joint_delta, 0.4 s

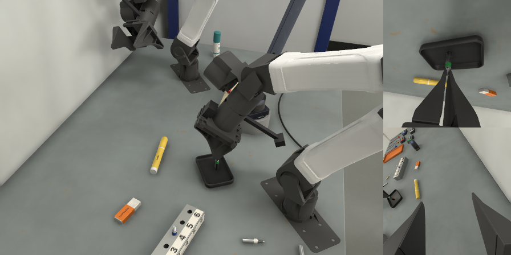R joints -46 -25 144 75 27 90, 270 -271 169, 57 70 -44, 67 -70 -25, 75. L joints 64 -32 146 40 103 25, 167 128 50, 40 -29 -87, 58 81 0, 4. Camera 459 650 613, -31 -71 -63, -92 39 0

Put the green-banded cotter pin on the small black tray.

L500500502497500500530
